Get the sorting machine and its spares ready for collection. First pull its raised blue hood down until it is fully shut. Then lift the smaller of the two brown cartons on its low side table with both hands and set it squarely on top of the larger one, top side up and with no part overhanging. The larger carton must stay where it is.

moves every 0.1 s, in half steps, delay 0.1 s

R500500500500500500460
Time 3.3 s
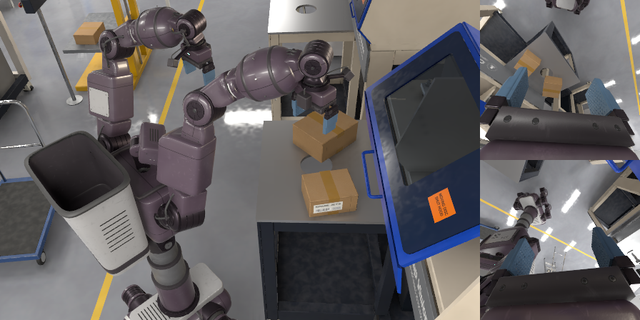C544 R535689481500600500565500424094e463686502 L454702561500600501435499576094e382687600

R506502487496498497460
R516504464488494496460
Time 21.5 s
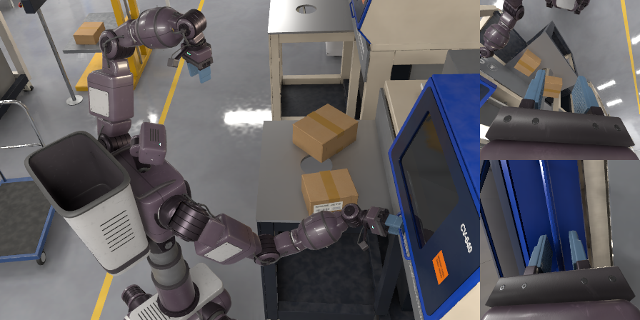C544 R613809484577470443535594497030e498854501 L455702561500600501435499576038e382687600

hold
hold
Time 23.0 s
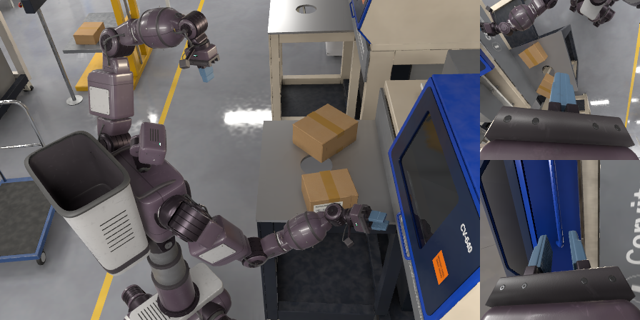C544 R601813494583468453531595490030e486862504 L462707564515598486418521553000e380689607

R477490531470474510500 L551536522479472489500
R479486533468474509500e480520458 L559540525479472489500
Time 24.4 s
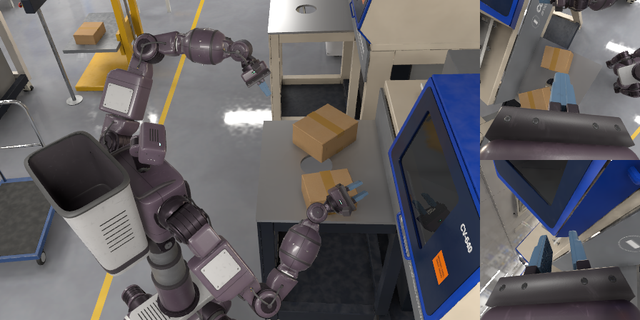C544 R586795522588471538546569444030e498847443 L514743586550573454414542473000e405710626

R484466538471472493500e558364410 L582560535470478497500
R484466538471472491500e552360427 L580560535470480497500
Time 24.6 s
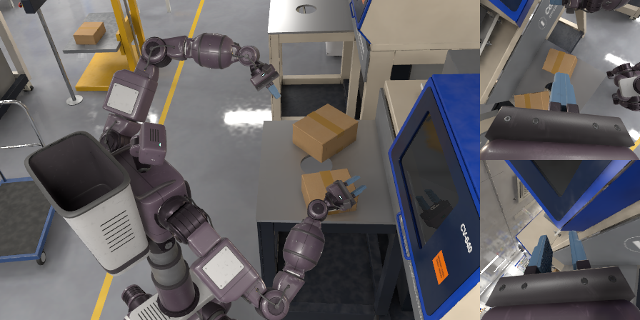C544 R584793525585473546551564443030e501841438 L520748589554569451416541464000e408713627

R484468538471472490500e543360444 L578558534470482497500
R486470536471472489500e535366457 L576560534468482499500
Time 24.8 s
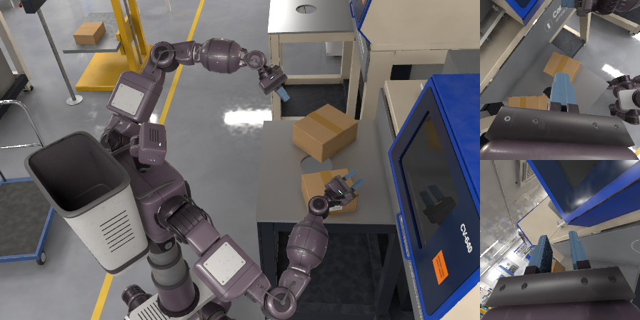C544 R583789529579476556559556442030e506827430 L528754592557563448419537455000e414720629

R486472536472472488500e529376472 L572556531468484499500
R487476534474472486500e523388483 L568556529468484499500
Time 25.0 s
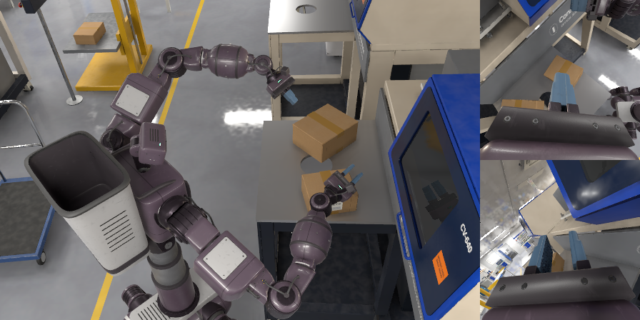C544 R581786533572479566566548443030e510814426 L536760596561557445422531446000e420727631

R487478532476472486500e517408493 L565554526468484499500
R487480530476470486500e514426500 L563554524467484501500
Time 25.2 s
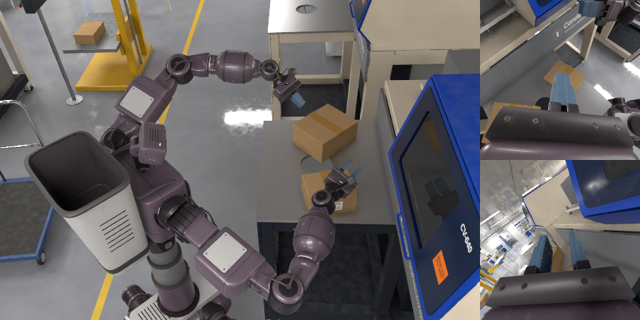C544 R580784536564481574574539446030e512802424 L543765598564551442425524439000e425736632

R487486530476470484500e512446504 L559550521465486501500
R490490529476470484500e511474510 L554546518465488501500
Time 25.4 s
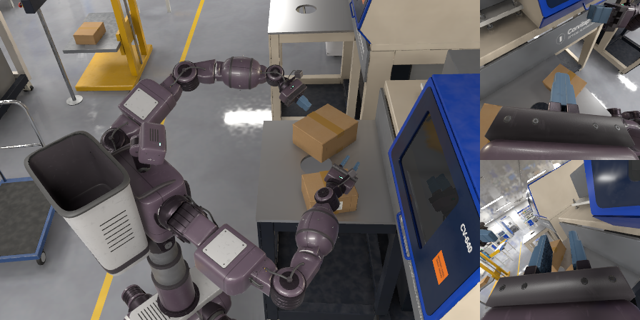C544 R578782540555485582581531451030e514795424 L549771600566545440428516433000e430744632

R490496527478470484500 L548544516465488501500
R490498525480470483500e511530522 L541540512465490501500
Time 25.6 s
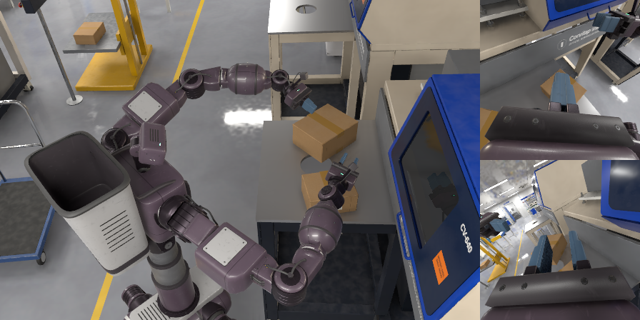C544 R577782543546489588588523457030e515791425 L555775602568537437431507428000e435752631

R492508523483470481500e512542526 L535538507465490501500
R495510519482470483500e512548530 L530532505467492501500
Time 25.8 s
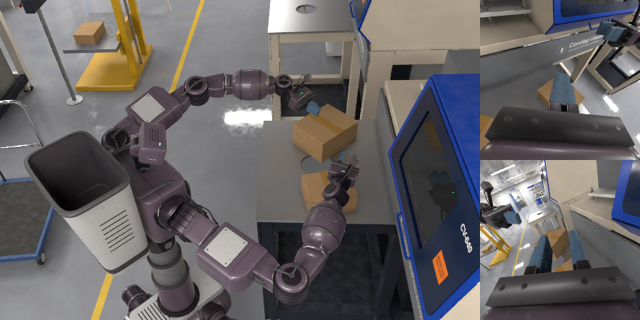C544 R576782545536493593593514465030e516794427 L558779603570530436433498426000e438760629

R493510517486474486500e510540528 L522526501473494502500
R497510510490480488500e509528524 L512518500480496501500
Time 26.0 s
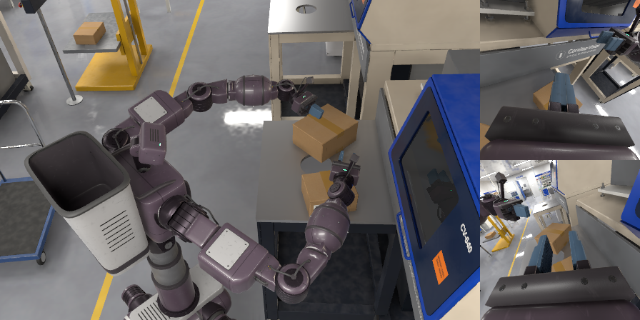C544 R576783547525497597597507475030e517798430 L562783603572523435435489425000e441766627

R495510507493486491500e505522517 L505512497484496502500
R497508504497490493500e504514513 L502506498488498500500
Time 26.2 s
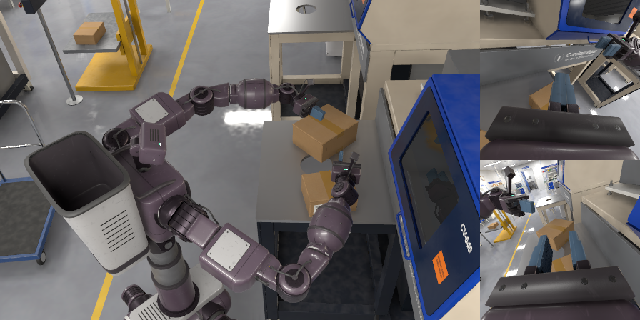C544 R576784548519499598598503481030e518801432 L562784603573519434436484425000e442770626

Re503504507 L502502498
hold
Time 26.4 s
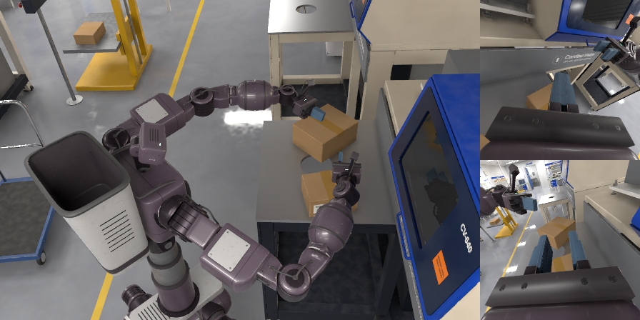C544 R575785548516500599599500484030e518803433 L563785603573517434437481425000e442771626

hold
hold
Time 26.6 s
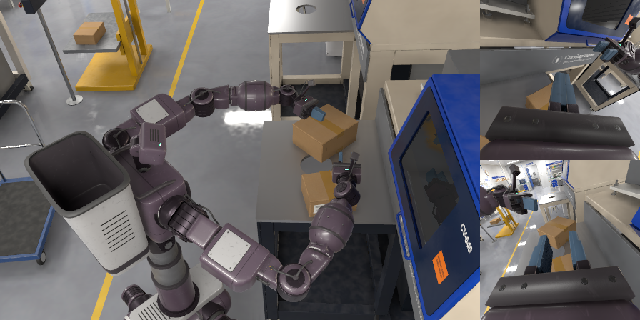C544 R575785548516499599599500484030e518803434 L563785603573517434437481425000e442772626

R500500502
R500504502e499514504 L500504500
R500512500e498538510 L500514500e500520502
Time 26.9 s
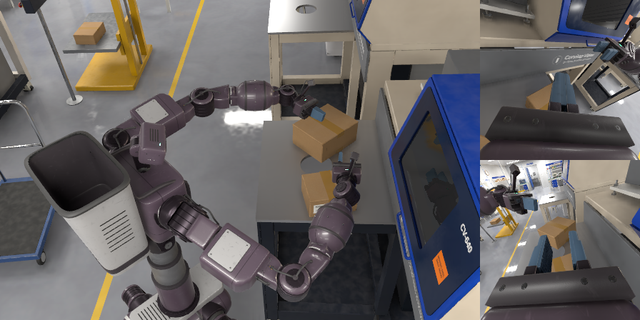C544 R575785548516499599599500484030e518803434 L563785603573517434437481425000e442772626

R500526500e498560514 L502526502e499538506
R502536502498500502500e500572516 L502538502e501550508
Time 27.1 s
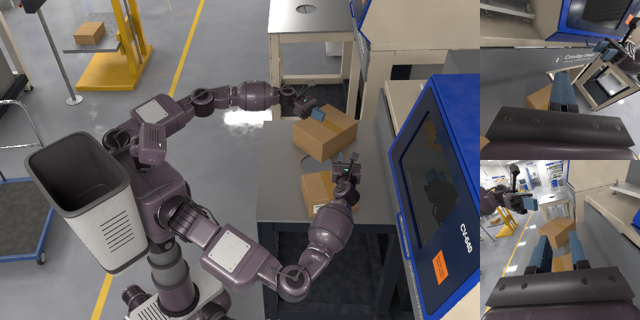C544 R575786548516500599599500484030e518806434 L563786603573517434437481425000e442773626

R502548502e500580516 L502546502500500502500e500556512
R502554502e498586516 L502556500e500562516
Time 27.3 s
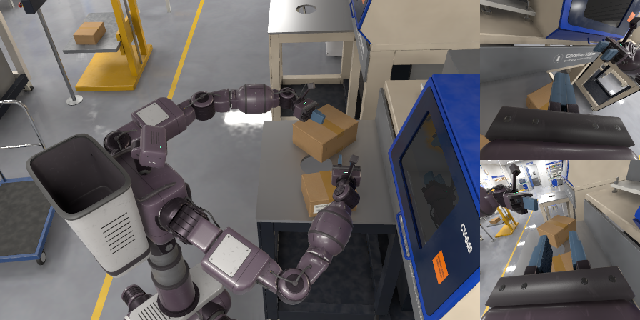C544 R575789548516500599599501484030e518813436 L563789603573517434437481425000e442778627

R502562502e498588516 L502562502e501568520
R504558503e500580514 L502560502e501564522
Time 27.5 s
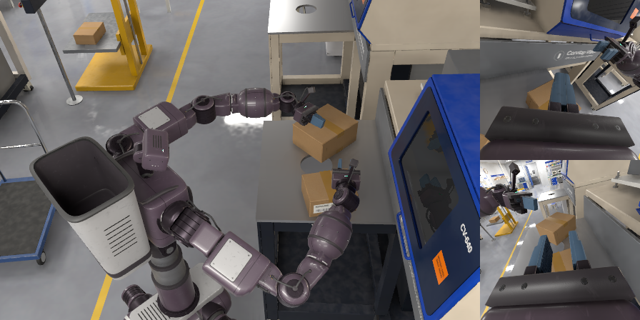C544 R575795548516501599599501484030e518822438 L563795603573518434437480425000e442784628

R504550503e502566510 L502550502e500554524
R502544500e503560509 L502546500498500500500e500550526
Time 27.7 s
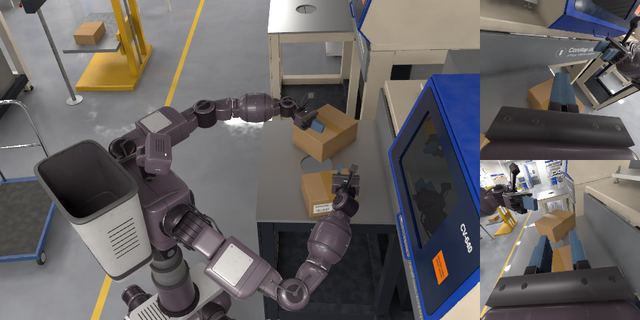C544 R576802549516501599599501484030e518831439 L563802604573518434437480425000e442791631

R500546500500500502500e503562507 L502548500498500502500e502552529
R502552502e503566507 L502552502e501556533
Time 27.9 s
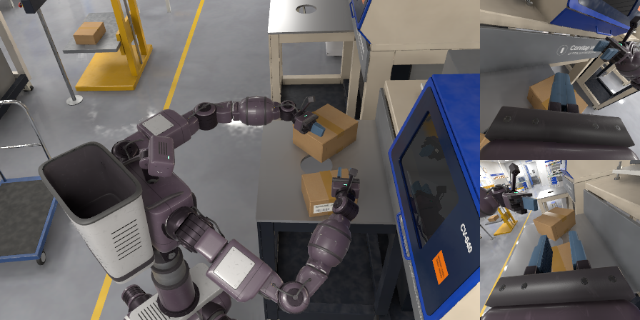C544 R576806549516501599599501484030e518837440 L563806603573517434437480425000e442796633

R502548502e505560507 L502548502e501552535
R500544502e505556505 L502544502e503550535
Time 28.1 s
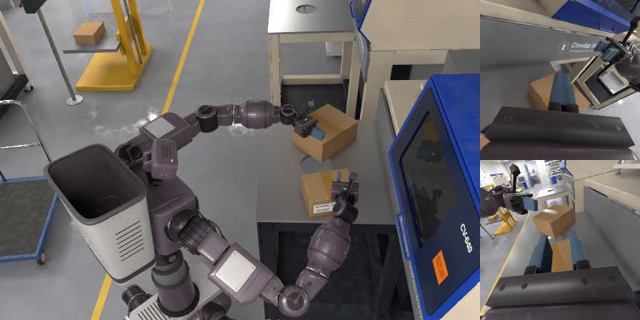C544 R576811549516501599599502484030e519843441 L564812604573518434437479425000e443802636

R500544500500500500500e505558505 L500546500e505552535
R502546502e507558505 L502546500e504550537
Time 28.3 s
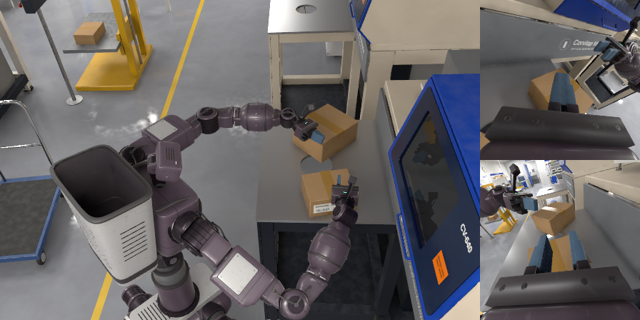C544 R576816549516501599599502484030e519849441 L564816604573518434437479425000e443807640

R502548502e507560505 L502548502e504552539
R500546502e507560505 L502546500e506550539
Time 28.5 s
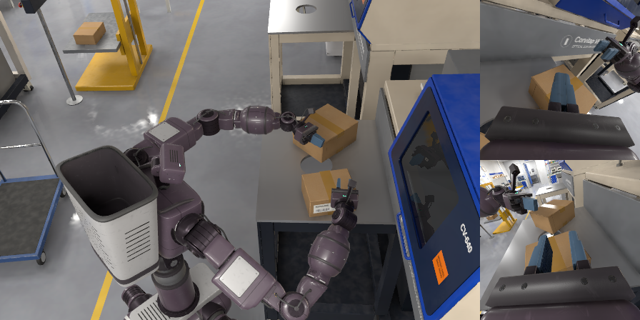C544 R576822549516502599599502484030e520858441 L564822604573518434437479425000e444815645

R500546500e507560505 L500546500e506552541
R502544500e509558505 L500544498500500502500e508548542
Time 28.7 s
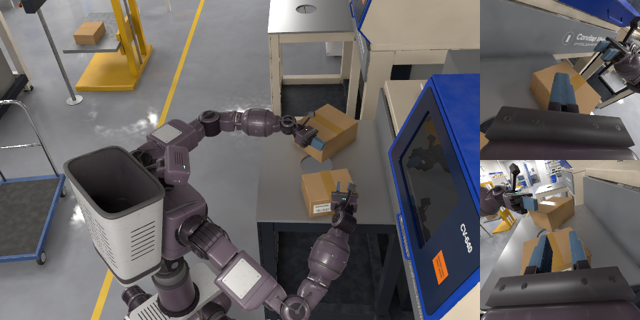C544 R576826549516502599599502484030e520861442 L564826604573517434437479425000e444818648

R502544500e507560507 L500544500e508548542
R498540500e507558507 L498538500e508544542
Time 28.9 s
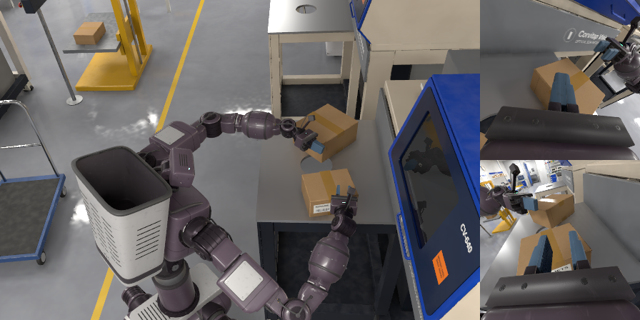C544 R577831549516502599599502484030e521870442 L564832604573518434437478425000e445825654

R498538500e507560507 L498538498e510544540
R498538500e509560507 L498536498500500498500e510540540
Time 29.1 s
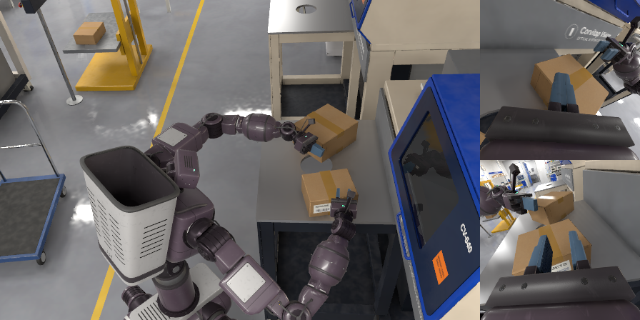C544 R576834549516502599599502484030e521873443 L564835604573518434437478425000e445827656

R498538500e506564511 L498538498e512540540
R496530499e508560511 L498528498e510532540
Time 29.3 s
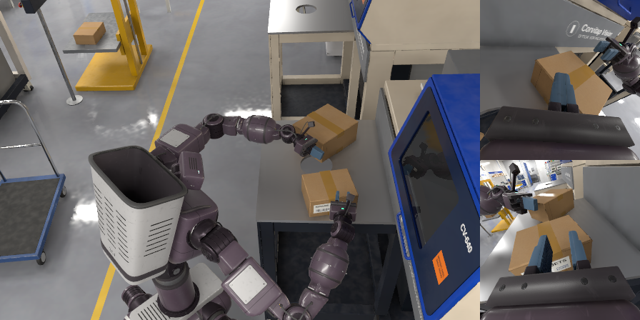C544 R576838549516502599599502484030e522879443 L564839604573518434437478425000e446831660

R496520497502498498500e513554510 L497518495502502498500e512524538
R496508497e510542512 L496506497e508514528
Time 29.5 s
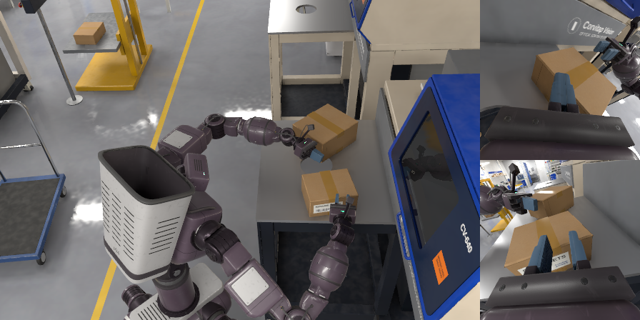C544 R576842549516502599599502484030e523885444 L564842604573518434437479425000e448835664

R496500497502500498500e504528513 L496496497502500498500
R496492497
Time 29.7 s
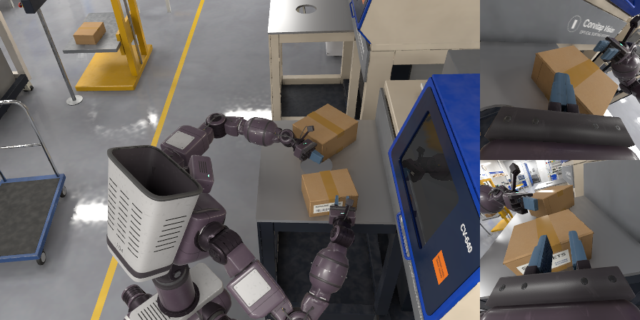C544 R576843549516501599599501484030e524890445 L563844603573518434437480425000e449837668

R496498497500500498500
hold
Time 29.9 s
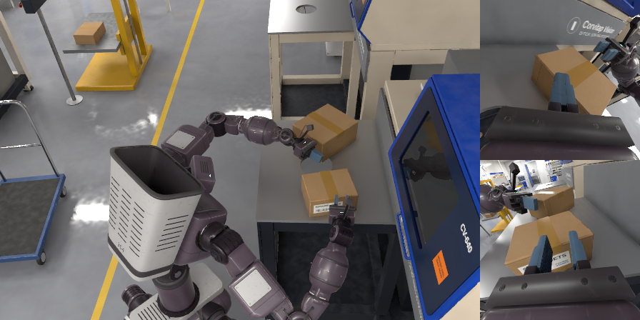C544 R575841548516500599599501484030e524891446 L563841603573517434437481425000e448835668

hold
L500500500
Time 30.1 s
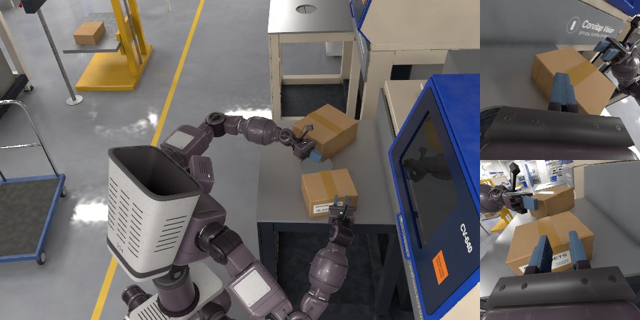C544 R575842548516500599599500484030e524891446 L563842603573518434437481425000e448836668

R496504497499500504470 L498502498
R500520500498500512500 L500522500499500504500
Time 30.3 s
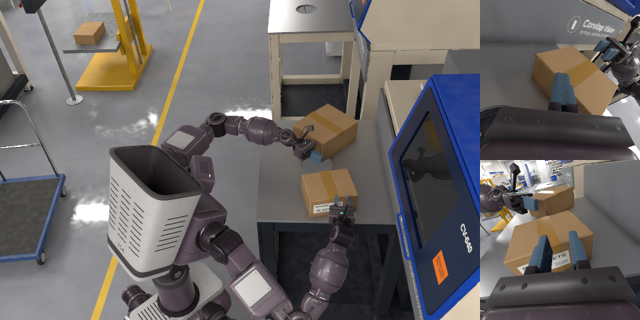C544 R575842548516500599599500484030e524891446 L563842603573518434437481425000e448835668

R502538500499500520500 L504542503497500508500
R498550500498498528500 L504548503498502510500
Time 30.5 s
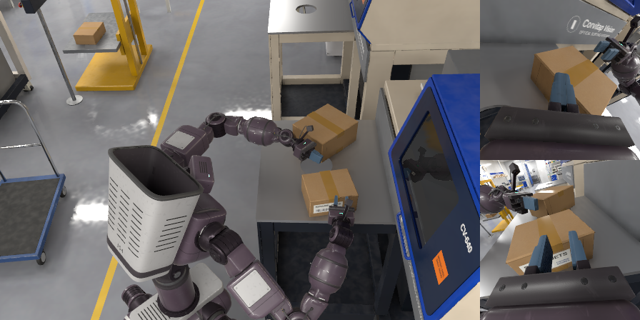C544 R575845548516502599599505484016e523892445 L563845603573519434437479425000e449837668

R492556499497498534500 L504552501498502510500
R494556501494500538500 L508554501498500512500
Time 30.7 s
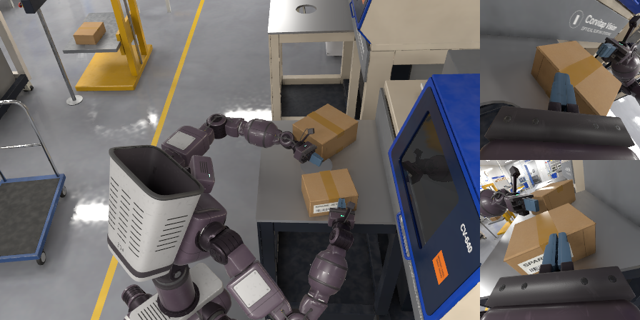C544 R575848548515503599598512484000e522892445 L563848603572520433437477425000e449838668

R493554507494502538500 L510554498498500512500
R492548513494502538500 L509546491498500512500
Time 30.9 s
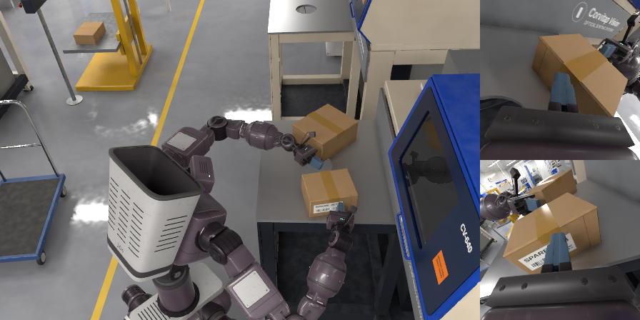C544 R574854548514506599596525484000e520893443 L564854603571523433438475426000e450841667

R489540517495500534500 L508538485498500510500
R491530519496500526500 L509528483499500508500
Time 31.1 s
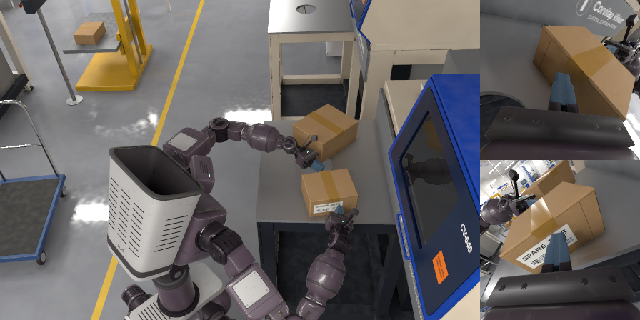C544 R573859549514510598591537483000e520892442 L565858602570525433439472426000e451842666

R493520521498500516500 L508518477499500506500
R494512525 L508512475
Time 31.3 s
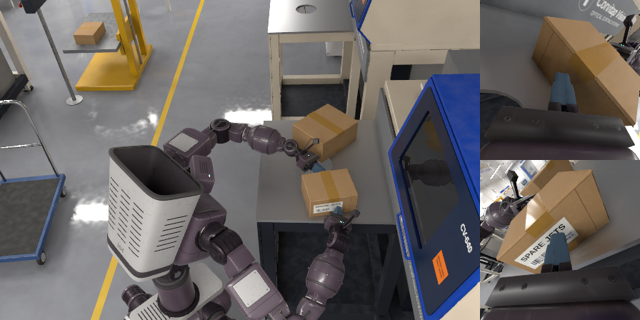C544 R572862551513513598587546483000e520891442 L566861601569527433440470426000e453843664

R496508528 L506508475
R497504522 L503506480
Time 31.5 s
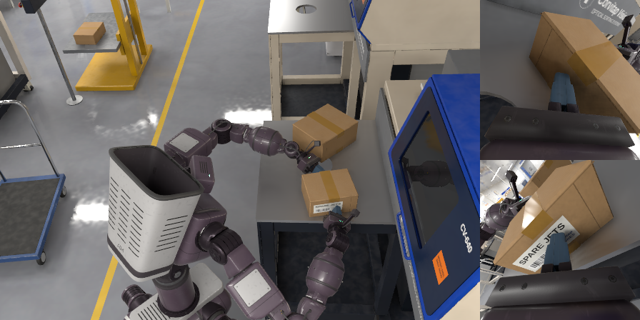C544 R572863555513513598586548482000e522890443 L566863597569528433440469426000e455843662

R498500514 L502500488
hold
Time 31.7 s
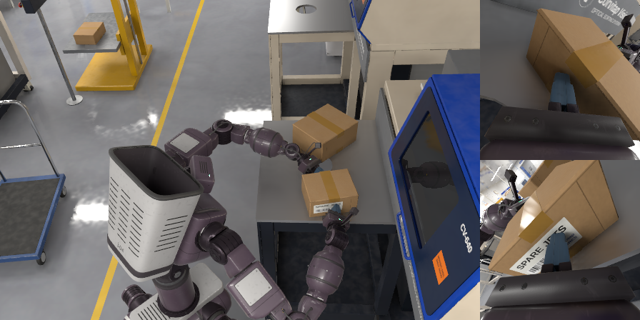C544 R572864556513514598586548482000e522890443 L567863597569528433441469426000e455842662

R497500506500500500500
hold
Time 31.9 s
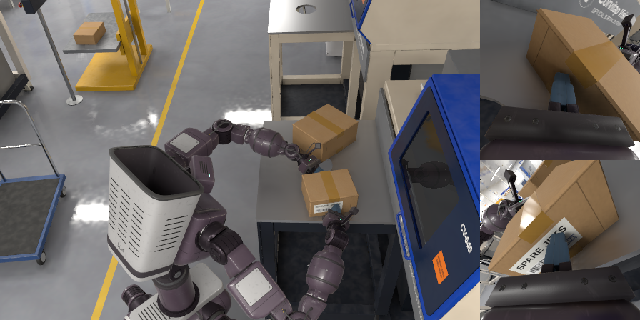C544 R572864556513514598586548482000e522890443 L567863596569528433441469426000e455842662

hold
R498500512 L500500484
R497500518e512490504 L501500480
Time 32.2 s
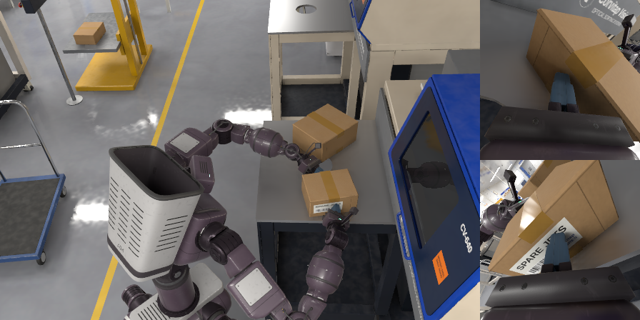C544 R572864556513514598586548482000e522890443 L567863596569528433441469426000e455842662

L501500478
R496498514 L501498478
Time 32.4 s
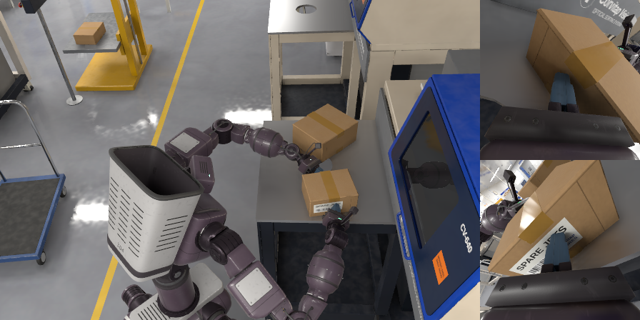C544 R572864557513514598586548482000e523889443 L567863596570528434442469425000e455842662

R496490514 L499490478
R498478514500498500500 L499478480
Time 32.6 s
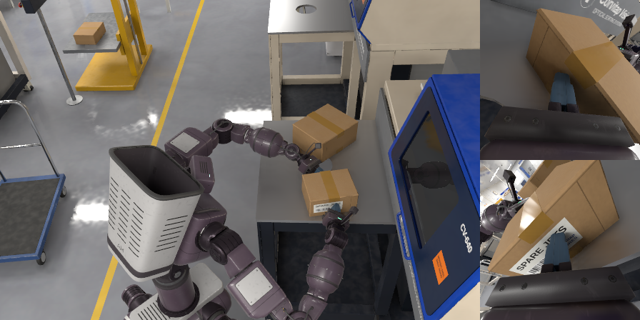C544 R572864557513514598586548482000e523889443 L567863596570528434442469425000e455841662

R498456512500496500500 L499456478498500500500
R498440512 L497438477
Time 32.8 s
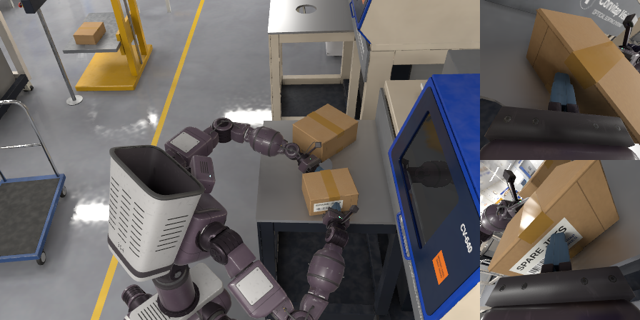C544 R572862557513514598586548482000e524888443 L567861596570528434442469425000e455840662

R500420514500494500500 L495416479500498500500
R503408521500492500500 L495406483500496500500
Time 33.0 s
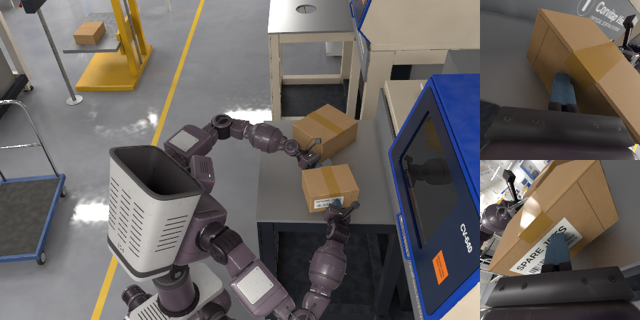C544 R572855557512514598586548483000e526885443 L567855596571528435443469424000e455835662

R505400533500490498500 L495396495498492498500
R507404546498490500500 L493404509498490500500
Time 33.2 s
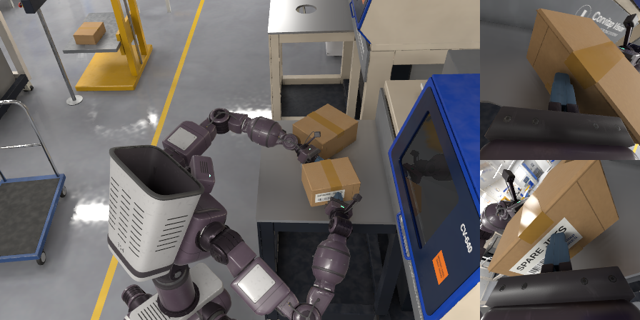C544 R573846558509514599586548485000e530880445 L566845597573529438446469422000e453826662

R508416568498490500500 L495414530498490500500
R510428580498490498500 L497426544498490500500
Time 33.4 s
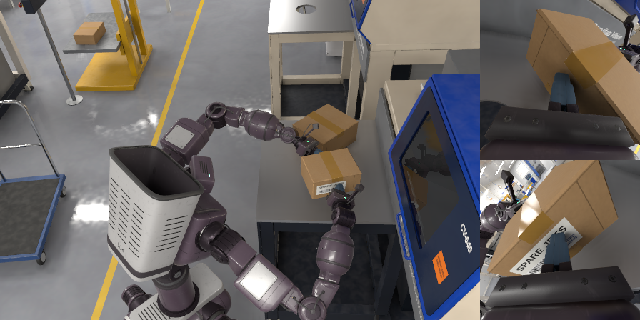C544 R574836562505515599587548488000e536874449 L565836601576529442450469419000e451818663

R510444593498490498500 L499442557498488500500
R511454601496492497500 L500454565498488500500
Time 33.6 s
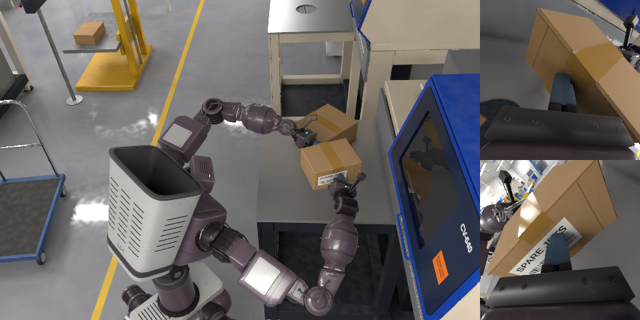C544 R576830570502516599587548490000e542868455 L565829608579528445454469417000e448812664

R510468607496492497500 L501468571498488500500
R510478609498492498500 L501478573498490498500
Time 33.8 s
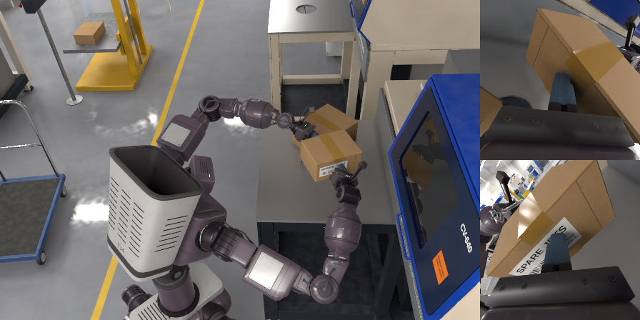C544 R578826582499518598588547492000e550862468 L565825619582528451459469414000e443809666

R509490611498492498500 L503488575500490500500
R507494610498492498500 L503494573500490500500
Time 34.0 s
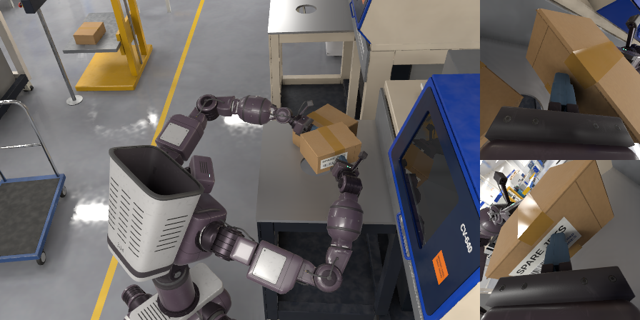C544 R579825589497519598588547494000e552861473 L565824626584528453462469413000e442810667

R505494600498494498500 L504494565498492498500
R503496587500494498500 L504496553498494498500
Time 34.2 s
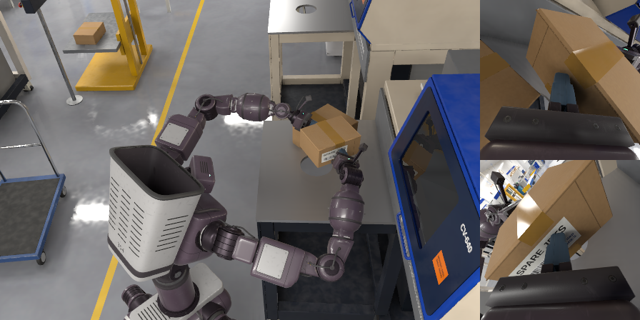C544 R581825599495520598589546495000e555861483 L565824635586529457466469411000e439811669

R501498571500496500500e510492568 L504496537498496500500
R499498557500496500500 L504496525500496500500
